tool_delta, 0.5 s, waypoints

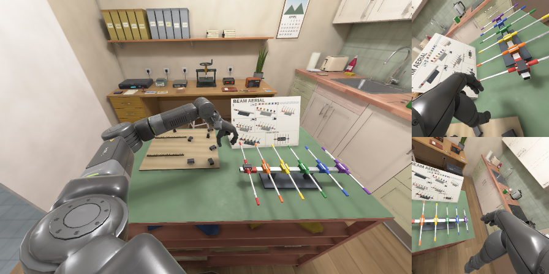R 374 36 177, 0 100 0, 62 0 79, 96, tips 15 -12 123, 21 106 124, 4 106 125, -13 107 122, -28 104 102. L 92 429 509, 0 100 -1, -95 0 -32, 48, tips 15 -15 124, 23 -78 125, 7 -79 125, -10 -40 66, -21 -40 59. Base. Head 38 36. Camera 555, -1 61 79, 100 2 0

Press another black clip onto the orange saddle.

R500500500500500500500 L404527538500499469499t500500500i500500500m500500500r500500500l500500500 B500500500
